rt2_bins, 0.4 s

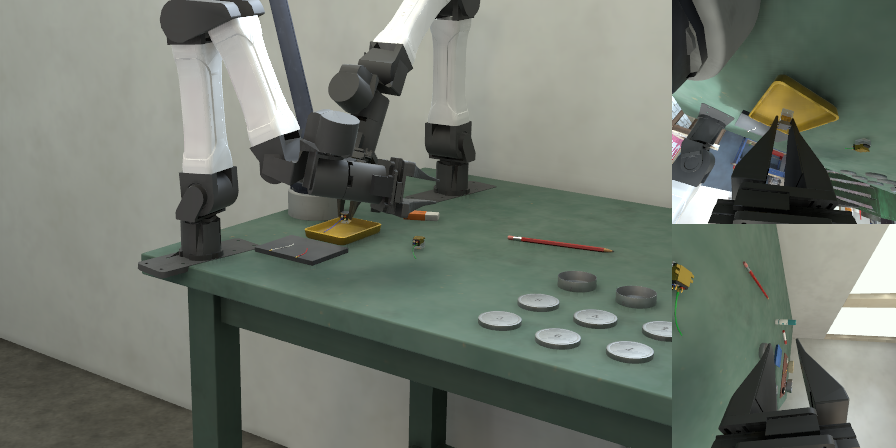R 333 -70 115, 53 83 -18, -4 23 97, 30. L 125 -45 36, 14 -52 -84, 87 47 -14, 16. Camera 1432 -1308 522, -70 66 -27, 69 73 0

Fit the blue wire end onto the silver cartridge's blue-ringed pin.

0 128 128 128 128 128 128 151 133 123 117 124 128 127 213
